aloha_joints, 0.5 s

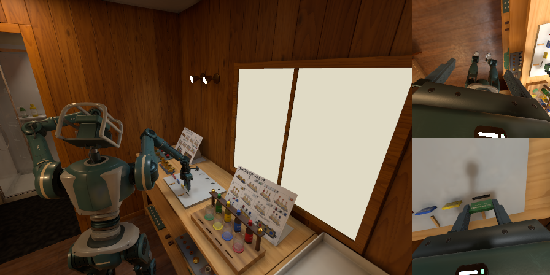R joints 110 -9 130 115 -94 -48 -31, 339 -434 86, 2 -3 -100, -92 -39 0, 49. L joints 136 30 -104 94 -50 98 -118, 400 116 435, 0 0 -100, 0 -100 0, 110. Torso joints 467. Base. Camera -835 -391 893, 93 -15 -34, -16 -99 0
[2.377, 0.528, -1.820, 1.641, -0.875, 1.709, -2.068, 1.00, 1.926, -0.153, 2.261, 2.011, -1.640, -0.835, -0.549, 0.45, 0.467, 0.000, 0.000, 0.000]

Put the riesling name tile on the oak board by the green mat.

[2.376, 0.528, -1.821, 1.642, -0.876, 1.707, -2.067, 1.00, 1.964, -0.060, 2.243, 2.308, -1.405, -0.822, -1.028, 0.36, 0.467, 0.000, 0.000, 0.000]
